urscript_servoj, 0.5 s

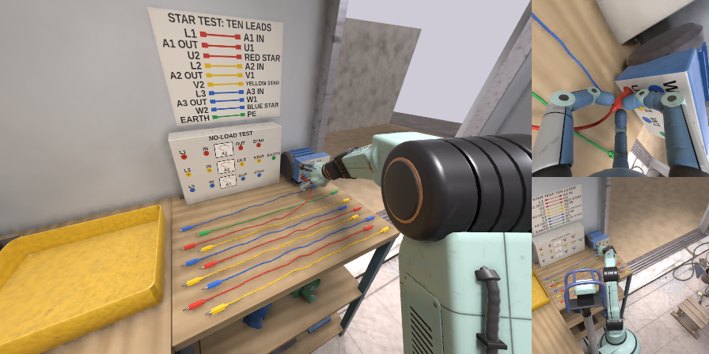R joints 32 11 95 64 32 -16, 614 -241 916, 75 1 -66, 33 -87 37, 17, tips 0 -18 133, 10 6 129, -16 10 133. Torso joints 40. Base. Head -24 30. Camera 100 173 1307, 79 -35 -51, -41 -91 0
servoj([0.5668, 0.1929, 1.6565, 1.1226, 0.5648, -0.2855])
rq_move(225)
set_thumb([0.000, -0.018, 0.133])
set_index([0.010, 0.006, 0.129])
set_middle([-0.016, 0.010, 0.133])
set_torso([0.040])
set_base([0.000, 0.000, 0.0000])
set_head([-0.4203, 0.5321])

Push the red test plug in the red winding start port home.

servoj([0.5726, 0.1831, 1.6701, 1.1031, 0.5770, -0.2810])
rq_move(223)
set_thumb([0.000, -0.015, 0.132])
set_index([0.013, 0.008, 0.132])
set_middle([-0.014, 0.008, 0.132])
set_base([0.000, 0.000, -0.0001])
set_head([-0.4187, 0.5325])
